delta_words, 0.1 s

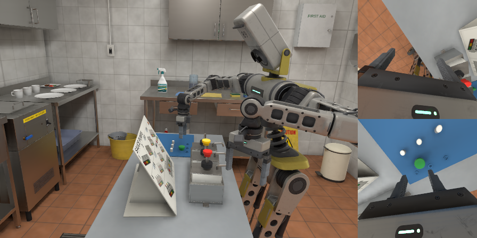R 34 502 1374, 0 100 -1, 34 1 94, 54. L 211 374 696, -1 100 0, -67 0 74, 110. Base. Camera 607, 1 29 96, 100 -2 0

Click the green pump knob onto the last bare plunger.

R left 3 down 5 away 11 tipaway 0 L right 0
